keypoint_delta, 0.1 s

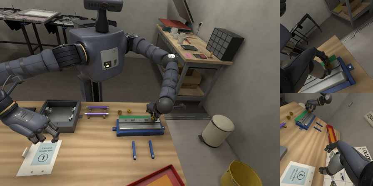R -281 470 295, 0 100 0, 100 0 -8, 62, tips 15 8 125, 24 86 125, 6 86 125, -10 40 66, -22 39 60. L 163 602 553, -1 100 0, 15 0 -99, 22, tips 14 -28 124, 24 -64 125, 7 -66 125, -10 -43 56, -22 -42 51. Base. Camera 670, 8 61 78, 99 -13 0

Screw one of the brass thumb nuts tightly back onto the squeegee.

R499500500496500501505500500t500500500i500500500m500500500r500500500l500500500 L499496500511501499491500503t500502500i500497500m500496500r500500500l500500500 B500500500
